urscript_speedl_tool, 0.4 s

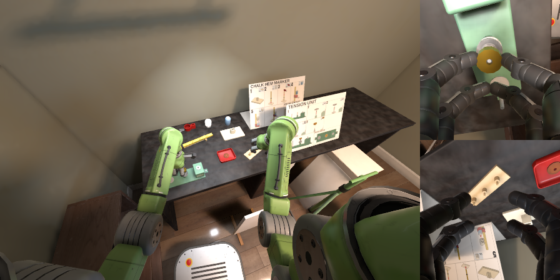R 248 583 434, 5 92 39, -99 0 13, 39, tips 18 -28 147, 18 28 147, -18 28 146, -18 -27 146. L -151 685 372, 0 100 0, 5 0 -100, 21, tips 18 17 146, 18 -19 146, -18 -6 142, -18 7 142. Base. Head -8 50. Camera 765, 0 77 64, 100 0 0

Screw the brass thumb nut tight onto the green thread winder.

speedl(in_tool([0.000, 0.000, 0.000, 0.00, 0.00, 0.00]), a=5) # right
rq_move(176) # right
set_thumb([0.000, 0.000, 0.000]) # right
set_index([0.000, 0.000, 0.000]) # right
set_middle([0.000, 0.000, 0.000]) # right
set_ring([0.000, 0.000, 0.000]) # right
speedl(in_tool([0.014, -0.030, 0.002, 0.00, 0.00, 2.10]), a=5) # left
rq_move(243) # left
set_thumb([0.002, 0.007, 0.003]) # left
set_index([0.000, -0.007, 0.003]) # left
set_middle([0.000, -0.010, 0.002]) # left
set_ring([0.000, 0.007, 0.003]) # left
set_base([0.000, 0.000, 0.000])
set_head([0.00, 0.00])
